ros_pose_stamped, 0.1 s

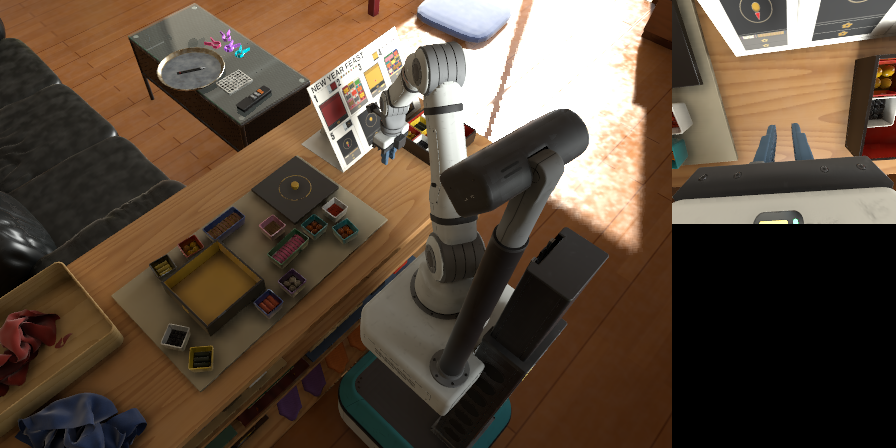R 479 -264 100, 1 -1 -100, 3 -100 1, 21. Base. Camera -212 643 1308, 42 -41 -81, -70 -71 0
pose: {position: {x: 0.4789, y: -0.2643, z: 0.0997}, orientation: {x: 1.000, y: 0.013, z: 0.004, w: 0.005}}
gripper: {position: 0.0210}
base: {forward: 0.0000, left: 0.0000, turn_left: 0.000}

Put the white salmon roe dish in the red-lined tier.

pose: {position: {x: 0.4801, y: -0.2064, z: 0.1005}, orientation: {x: 1.000, y: 0.014, z: 0.004, w: 0.002}}
